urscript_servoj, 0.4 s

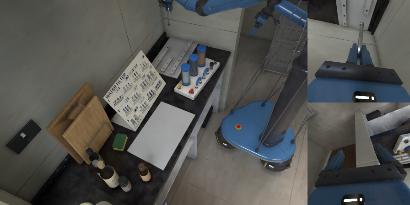R joints -26 -17 127 0 -92 0, 356 -82 957, 27 13 -95, -43 90 0, 94. L joints 20 52 55 17 -102 -70, 706 375 1113, 18 -24 -95, 81 58 0, 15. Torso joints 794. Base. Camera -616 1003 1988, 59 -17 -79, -43 -89 -13
servoj([-0.4512, -0.3036, 2.2084, -0.0012, -1.6019, 0.0013]) # right
rq_move(0) # right
servoj([0.3489, 0.9140, 0.9631, 0.2998, -1.7789, -1.2196]) # left
rq_move(214) # left
set_torso([0.794])
set_base([0.000, 0.000, 0.0000])

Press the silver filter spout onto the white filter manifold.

servoj([-0.4517, -0.3039, 2.2092, -0.0014, -1.6021, 0.0018]) # right
servoj([0.3241, 0.6120, 1.4141, 0.3263, -1.9175, -1.1707]) # left
rq_move(255) # left
set_base([0.000, 0.000, -0.0002])
